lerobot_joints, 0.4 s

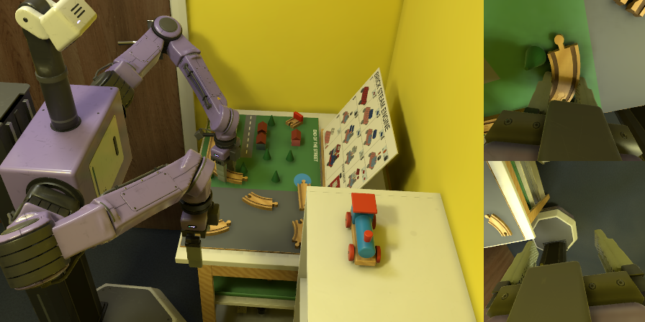R joints 152 48 46 126 -28 -92 85, 383 -182 992, 0 0 -100, 0 -100 0, 94. L joints 129 73 26 128 -77 -74 45, 373 306 761, 0 0 -100, -45 -89 0, 40. Torso joints 670. Base. Camera 562 -923 1882, -9 75 -65, 99 11 -1
{"right_j1.pos": 151.9, "right_j2.pos": 48.4, "right_j3.pos": 46.0, "right_j4.pos": 125.9, "right_j5.pos": -27.6, "right_j6.pos": -92.0, "right_j7.pos": 85.2, "right_grip.pos": 100, "left_j1.pos": 128.5, "left_j2.pos": 72.7, "left_j3.pos": 26.5, "left_j4.pos": 128.1, "left_j5.pos": -77.5, "left_j6.pos": -73.7, "left_j7.pos": 44.7, "left_grip.pos": 42, "t1.pos": 669.6, "forward.pos": 0.0, "left.pos": 0.0, "turn_left.pos": 0.0}

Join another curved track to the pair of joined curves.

{"right_j1.pos": 151.9, "right_j2.pos": 48.4, "right_j3.pos": 46.0, "right_j4.pos": 125.9, "right_j5.pos": -27.6, "right_j6.pos": -92.0, "right_j7.pos": 85.2, "right_grip.pos": 100, "left_j1.pos": 130.5, "left_j2.pos": 73.4, "left_j3.pos": 26.4, "left_j4.pos": 128.8, "left_j5.pos": -75.8, "left_j6.pos": -75.7, "left_j7.pos": 45.0, "left_grip.pos": 55, "t1.pos": 669.6, "forward.pos": 0.0, "left.pos": 0.0, "turn_left.pos": 0.0}
